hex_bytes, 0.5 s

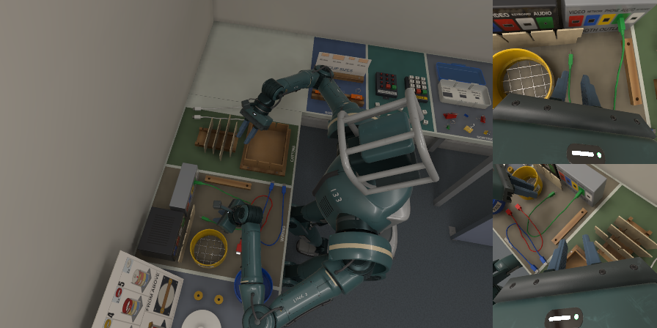R 31 1034 710, -46 77 -45, -70 0 72, 30. L -51 1145 441, -50 82 28, 50 0 87, 25. Base. Camera 1221, 3 87 50, 100 -4 0

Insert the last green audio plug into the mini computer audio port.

800800800800800800BAA888775A42892760709C62800800800
